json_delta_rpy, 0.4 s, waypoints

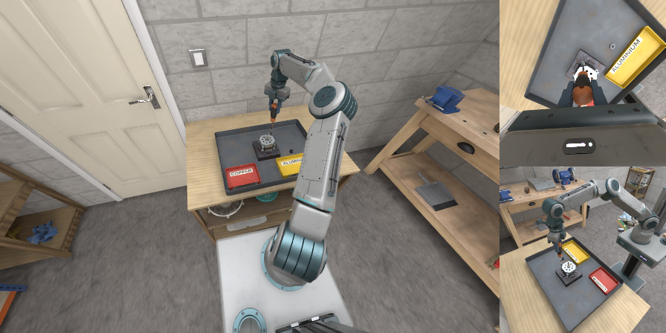R 692 -141 266, 0 1 -100, -77 -64 0, 31. Base. Camera -3 134 756, 60 -13 -79, -21 -98 0

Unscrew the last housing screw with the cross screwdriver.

{"arm": {"position": {"x": -1.9, "y": 0.4, "z": 4.5}, "rotation": {"roll": -0.5, "pitch": 0.6, "yaw": -50.7}, "grip": 0.00}}
